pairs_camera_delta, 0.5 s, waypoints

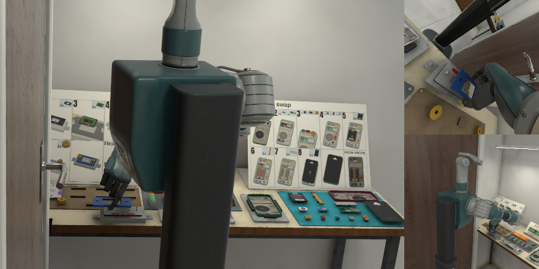R -249 184 1791, -41 89 21, 16 29 -94, 34, tips 15 13 125, 15 78 125, 6 45 62, -10 42 56, -22 42 51. Base. Camera 768, 9 -95 -29

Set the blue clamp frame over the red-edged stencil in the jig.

position x=+14 y=+1 z=+2 rotation rx=+0.0 ry=+0.1 rz=+0.0 grip=-16 thumb thumb_x=+1 thumb_y=+19 thumb_z=-2 index index_x=+1 index_y=-18 index_z=-3 middle middle_x=+0 middle_y=-1 middle_z=+1 ring ring_x=+0 ring_y=+0 ring_z=+0 little little_x=+1 little_y=-1 little_z=+1 | base forward=+0 left=+0 turn_left=+0.0
